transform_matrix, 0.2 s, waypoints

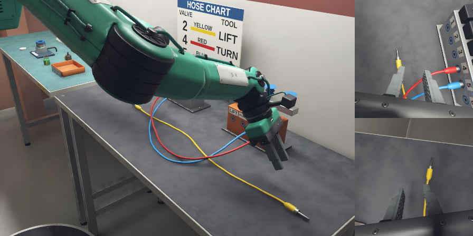R 534 -645 102, 18 -50 -85, -94 -34 1, 34. L 541 -49 124, 16 49 -86, 95 -32 0, 34. Base. Camera -83 -1027 581, 54 70 -47, 79 -61 0
right matrix: 0.292 -0.940 0.178 0.534 -0.794 -0.342 -0.502 -0.645 0.533 0.006 -0.846 0.102; gripper: 0.034
left matrix: 0.271 0.949 0.164 0.541 0.814 -0.316 0.487 -0.049 0.514 0.001 -0.858 0.124; gripper: 0.034
base: 0.000 0.000 0.000

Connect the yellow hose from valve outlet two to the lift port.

right matrix: 0.159 -0.982 0.097 0.524 -0.830 -0.186 -0.526 -0.665 0.535 0.003 -0.845 0.090
left matrix: 0.134 0.988 0.079 0.531 0.847 -0.155 0.508 -0.047 0.514 -0.001 -0.858 0.115
